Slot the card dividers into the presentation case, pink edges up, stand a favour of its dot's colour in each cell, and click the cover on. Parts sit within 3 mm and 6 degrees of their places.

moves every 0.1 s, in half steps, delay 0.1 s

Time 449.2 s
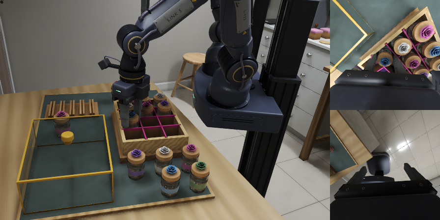C529 R482573586500600500506500600110e555507616 L483616436500600500551500586055e542511458

L501498501
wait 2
L501480501
L499460501
L490438502
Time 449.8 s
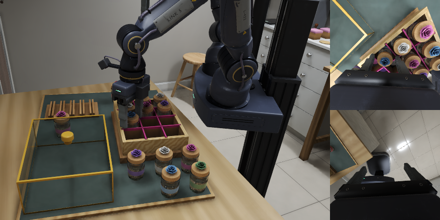C529 R482573586500600500506500600110e555507616 L483615436500600500551500586060e543511458

L473430503
L439442504
L407462507
L391488509
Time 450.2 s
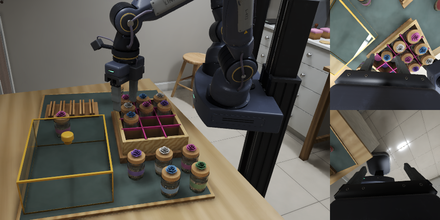C529 R483573586500600500506500600110e555507616 L476602436500600500551500586060e543510459

L389500509
L389508509
L394512506
L400516506
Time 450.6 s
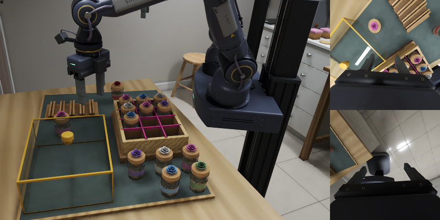C529 R482573586500600500506500600110e555507616 L453602438501600500551500586060e524518459

L417518505
L442522504
L469524501
L487526499
